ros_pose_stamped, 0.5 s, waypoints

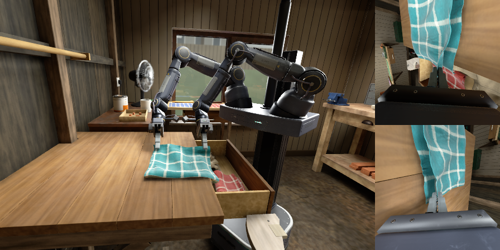R 619 -165 835, 41 60 -69, 39 57 73, 2. L 445 -39 835, 41 60 -69, -39 -57 -73, 2. Base. Camera 987 471 1156, -62 -73 -28, -77 64 4
right_pose: {position: {x: 0.6188, y: -0.1650, z: 0.8349}, orientation: {x: 0.270, y: 0.878, z: 0.377, w: 0.116}}
right_gripper: {position: 0.0019}
left_pose: {position: {x: 0.4450, y: -0.0389, z: 0.8352}, orientation: {x: -0.877, y: 0.271, z: -0.117, w: 0.379}}
left_gripper: {position: 0.0019}
base: {forward: 0.0000, left: 0.0000, turn_left: 0.000}

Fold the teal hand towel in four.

right_pose: {position: {x: 0.6164, y: -0.1674, z: 0.8320}, orientation: {x: 0.269, y: 0.878, z: 0.377, w: 0.117}}
right_gripper: {position: 0.0199}
left_pose: {position: {x: 0.4430, y: -0.0411, z: 0.8323}, orientation: {x: -0.877, y: 0.271, z: -0.118, w: 0.379}}
left_gripper: {position: 0.0199}
base: {forward: 0.0000, left: -0.0001, turn_left: 0.000}
